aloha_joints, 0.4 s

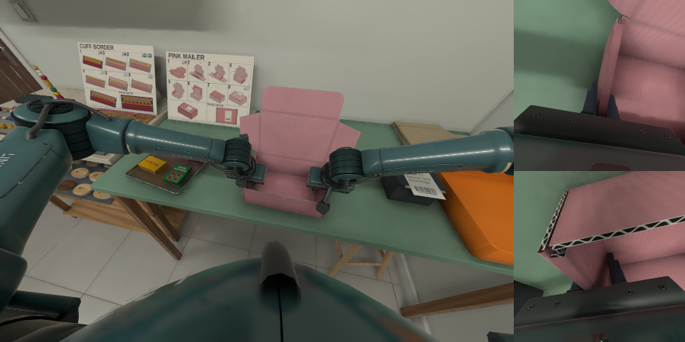R joints 100 39 -121 116 -123 64 -83, 476 -163 22, 44 -6 -90, 14 99 1, 28. L joints 89 28 -108 107 -123 66 -99, 489 62 19, 43 -7 -90, -16 -99 0, 9. Torso joints 331. Base. Head 5 46. Camera 110 7 460, 69 6 -72, 9 -100 0
[1.555, 0.486, -1.877, 1.872, -2.146, 1.160, -1.735, 0.08, 1.745, 0.673, -2.113, 2.026, -2.150, 1.123, -1.444, 0.26, 0.331, 0.000, 0.000, 0.000, 0.091, 0.800]

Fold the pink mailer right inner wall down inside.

[1.554, 0.490, -1.877, 1.873, -2.148, 1.158, -1.735, 0.00, 1.749, 0.683, -2.113, 2.029, -2.147, 1.121, -1.454, 0.11, 0.331, 0.000, 0.000, 0.000, 0.091, 0.799]
